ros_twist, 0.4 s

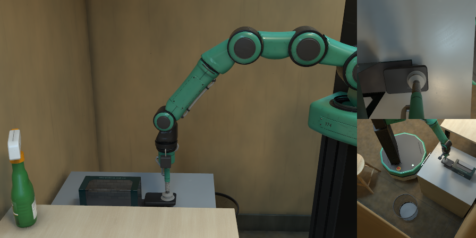R 386 -415 38, -1 1 -100, -71 71 1, 0. Camera 1130 451 736, -63 -69 -35, -74 68 0

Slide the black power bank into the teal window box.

twist: {linear: {x: 0.003, y: -0.003, z: -0.006}, angular: {x: 0.00, y: 0.00, z: 0.00}}
gripper: {position: 0.000}
